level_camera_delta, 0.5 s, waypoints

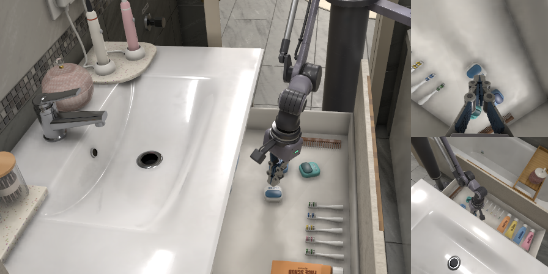R 95 819 816, -15 99 4, -65 -13 75, 0. Camera 875, -6 64 77, 100 9 0

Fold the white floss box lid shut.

R530433569500500500584
